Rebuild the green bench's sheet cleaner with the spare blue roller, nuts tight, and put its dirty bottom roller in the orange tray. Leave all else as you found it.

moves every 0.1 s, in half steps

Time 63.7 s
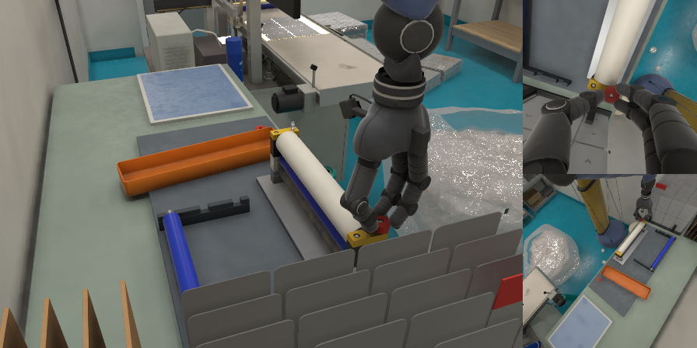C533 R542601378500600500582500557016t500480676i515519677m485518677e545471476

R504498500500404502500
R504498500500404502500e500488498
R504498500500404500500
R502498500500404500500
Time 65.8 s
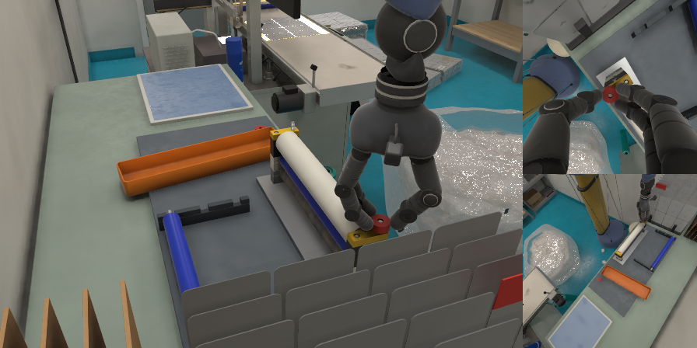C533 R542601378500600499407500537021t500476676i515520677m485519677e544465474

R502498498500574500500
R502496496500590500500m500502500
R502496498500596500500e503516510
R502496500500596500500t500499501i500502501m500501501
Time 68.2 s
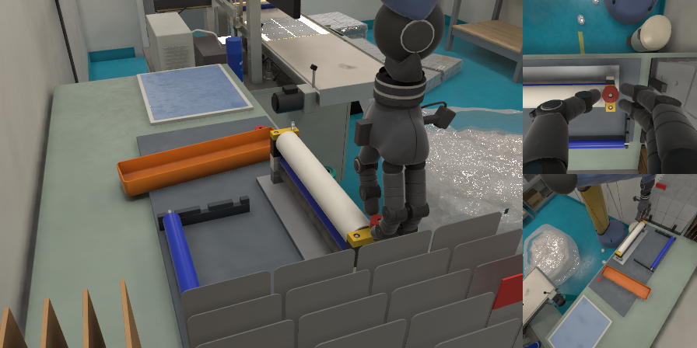C533 R542601379500600499523499403030t500473676i515526678m485526678e546478479

R504496498500598500500
R506498499500596500500
R504498498500596500500
R504498498500590500500e500502502
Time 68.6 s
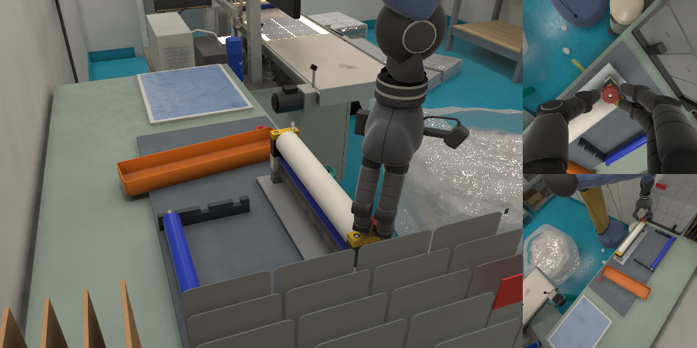C533 R542601379500600499446499416030t500473676i515526678m485526678e546481480

R504496498500576500500
R502496498500554500500
R504498498500526500500
hold
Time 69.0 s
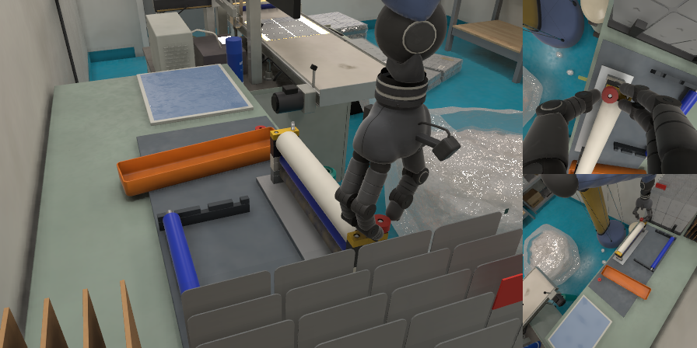C533 R542601378500600500417500444030t500473676i515526678m485526678e546481480

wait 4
R502496500
hold
hold
hold
R504498500500498500500t500505500i500495500m500496500
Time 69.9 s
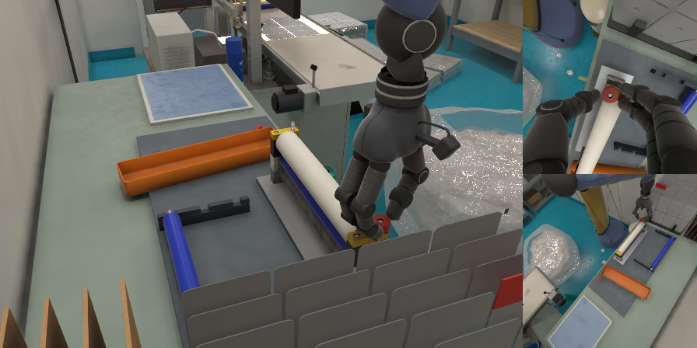C533 R542601379500600500417500444030t500473676i515526678m485526678e546481480

R504498500502496500500
R504498500502494500500t500505500i500495500m500496500
R502498498500492500500t500501500i500495500m500496500
R502498500500488500500t500499500i500495500m500496500
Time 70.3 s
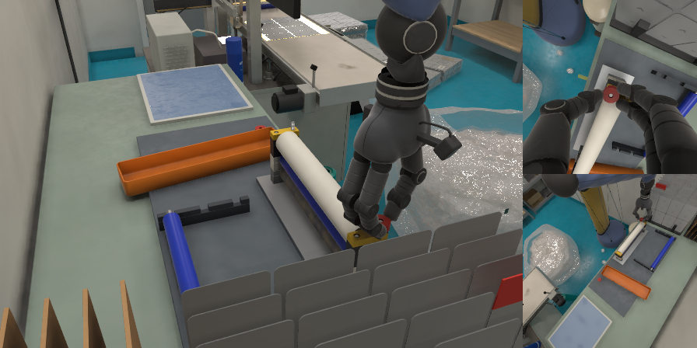C533 R542601379500600500419500441021t500477677i515520678m485521678e546481480

R502498500500480500500i500499500m500496500e502496504
R504498500500462500500t500504499i500498499m500499500
R504496500500442500500t500509497i500495498m500498499
R504496498500424500500t500513496i500491497m500495498e500492498
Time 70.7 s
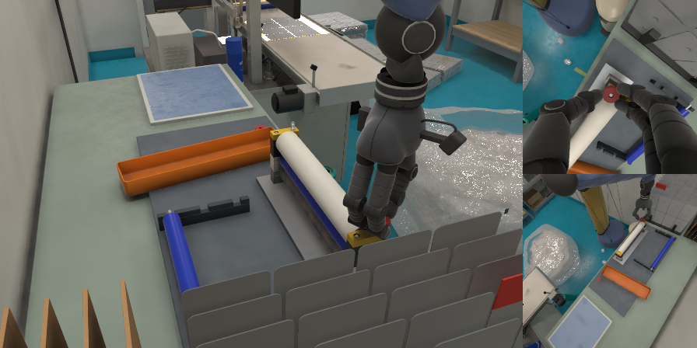C533 R542601379500600500438500421020t500478676i515520679m485519678e546480480

R502496498500412500500i500489496m500493497
R502496498500406500500t500511496m500492497
R502496498500404500500i500489496e500492498
R502496498500402500500
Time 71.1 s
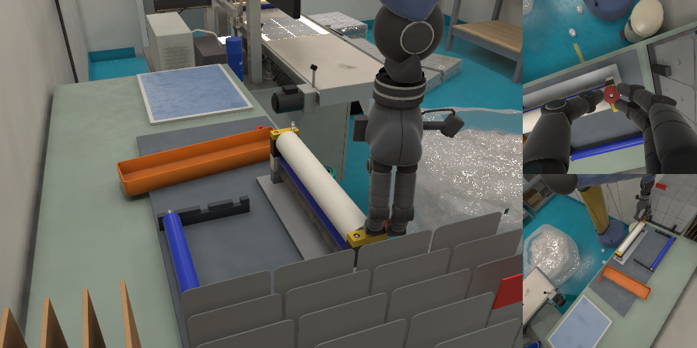C533 R542601379500600500492500400018t500479676i515520678m485519677e546478479

R504496498500404500500
R504496498500404500500e500490500
R504496498500406500500
R504496498500404500500
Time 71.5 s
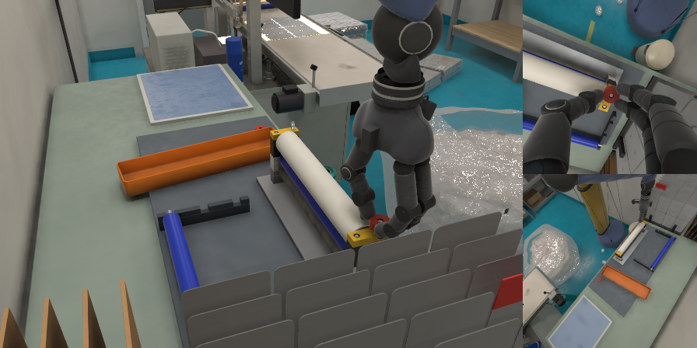C533 R542601379500600500566500425017t500479676i515519678m485518677e545476478

R504496500500404500500
R504496500500404502500e500488498
R504496500500404502500
R504496500500404500500
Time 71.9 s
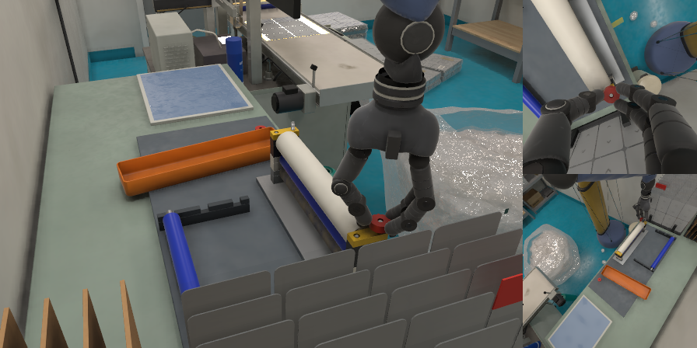C533 R542601378500600500599500486017t500479676i515519678m485518677e545474477

R504496500500404500500
R504496500500404500500e500490498
R504496502502404500500
R504496502502400500500
